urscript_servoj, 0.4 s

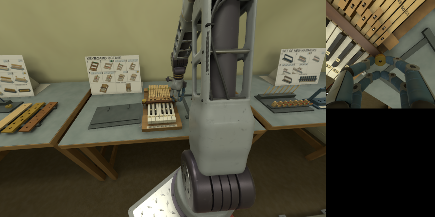R joints 31 27 112 -5 45 45, 704 -270 98, -8 -2 -100, 29 -96 0, 20, tips 18 -19 146, 18 18 146, -18 6 142, -18 -7 142. Torso joints 385. Base. Head -35 43. Camera 289 142 542, 60 -42 -68, -58 -82 0
servoj([0.5486, 0.4715, 1.9487, -0.0839, 0.7779, 0.7847])
rq_move(214)
set_thumb([0.018, -0.019, 0.146])
set_index([0.018, 0.018, 0.146])
set_middle([-0.018, 0.006, 0.142])
set_ring([-0.018, -0.007, 0.142])
set_torso([0.385])
set_base([0.000, 0.000, 0.0000])
set_head([-0.6140, 0.7424])

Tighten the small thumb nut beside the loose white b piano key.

servoj([0.5511, 0.4734, 1.9425, 0.0099, 0.8059, 1.6464])
rq_move(243)
set_thumb([0.018, -0.017, 0.146])
set_index([0.018, 0.015, 0.146])
set_base([0.000, 0.000, 0.0001])
